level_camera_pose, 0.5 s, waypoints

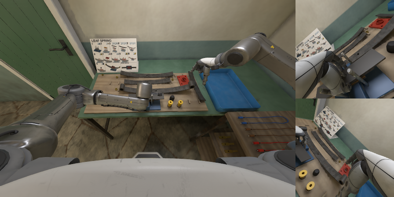R 297 412 445, 0 100 0, -34 0 94, 68, tips 9 -7 134, 16 107 136, 7 47 80, -10 43 72. L -11 584 425, -2 100 0, 4 0 -100, 45, tips 14 -21 134, 25 -82 136, 7 -82 136, -11 -46 60. Base. Head 0 55. Camera 686, 0 82 57, 100 0 0
R574603361500600500466500594068t500500500i500500500m500500500r500500500 L497646356498600500504500400045t500500500i500500500m500500500r500500500 B500500500 E500500

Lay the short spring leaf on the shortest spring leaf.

Rt500500499i500502499m499500500r500501500 L497646356498600500504500400062t499509500i500492500m500491500r500501505
